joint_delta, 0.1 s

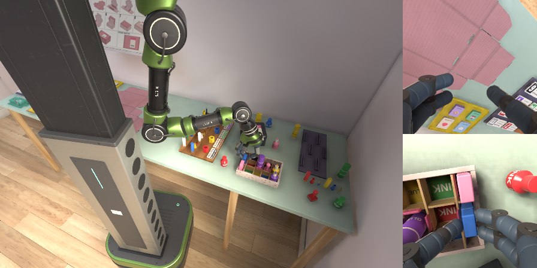R joints 75 -19 124 -18 -75 -149, 130 -512 70, 3 9 -100, 29 95 10, 14, tips 0 -16 145, 12 14 146, -12 16 146. L joints 18 -8 131 -50 -101 -108, 378 429 194, 17 22 -96, -28 94 17, 39, tips 0 29 145, 12 -27 146, -12 -27 146. Torso joints 651. Base. Camera -541 -443 792, 73 15 -67, 19 -98 -1

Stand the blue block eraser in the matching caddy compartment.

R500500499500500500501t500500500i500501500m500501500 L500500500500500500501t500500500i500500500m500500500 B500500500
